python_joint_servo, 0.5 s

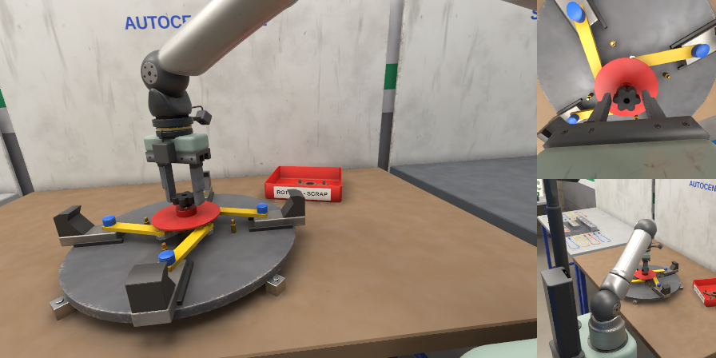R joints -28 54 32 71 -29 63 -92, 490 458 109, 0 0 -100, -43 -90 0, 55. Torso joints 554. Camera -4 332 287, 95 -8 -30, -9 -99 -5
arm.servo_j([-0.486, 0.934, 0.566, 1.242, -0.509, 1.107, -1.606])
arm.gripper.move(0.055)
torso.move(0.554)

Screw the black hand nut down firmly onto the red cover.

arm.servo_j([-0.447, 0.955, 0.643, 1.244, -0.579, 1.124, -1.969])
